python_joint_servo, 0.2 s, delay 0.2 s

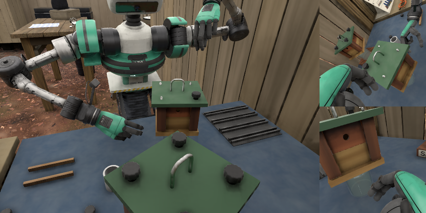R joints 58 72 -66 120 120 -33 2, 420 -84 82, -34 69 -64, 87 49 7, 44, tips 15 17 124, 23 76 125, 7 76 125, -10 41 66, -21 39 60. L joints 122 78 -64 131 112 -86 14, 356 194 345, 9 7 -99, -71 70 -2, 40, tips 15 -19 124, 24 -74 126, 6 -74 125, -10 -40 66, -21 -39 60. Torso joints 198. Base. Camera 994 -167 513, -82 26 -51, 30 95 0
right.servo_j([1.015, 1.260, -1.144, 2.087, 2.100, -0.568, 0.037])
right.gripper.move(0.044)
right.move_thumb(0.015, 0.017, 0.124)
right.move_index(0.023, 0.076, 0.125)
right.move_middle(0.007, 0.076, 0.125)
right.move_ring(-0.010, 0.041, 0.066)
right.move_little(-0.021, 0.039, 0.060)
left.servo_j([2.131, 1.362, -1.111, 2.278, 1.948, -1.499, 0.239])
left.gripper.move(0.040)
left.move_thumb(0.015, -0.019, 0.124)
left.move_index(0.024, -0.074, 0.126)
left.move_middle(0.006, -0.074, 0.125)
left.move_ring(-0.010, -0.040, 0.066)
left.move_little(-0.021, -0.039, 0.060)
torso.move(0.198)
base.move(0.000, 0.000, 0.000)

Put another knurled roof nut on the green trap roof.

right.servo_j([1.144, 1.145, -1.136, 2.036, 1.963, -0.922, -0.097])
right.move_index(0.023, 0.077, 0.125)
right.move_ring(-0.010, 0.040, 0.065)
left.servo_j([2.000, 1.651, -1.139, 2.270, 2.064, -1.417, -0.265])
left.gripper.move(0.041)
left.move_thumb(0.016, -0.019, 0.124)
left.move_middle(0.006, -0.075, 0.125)
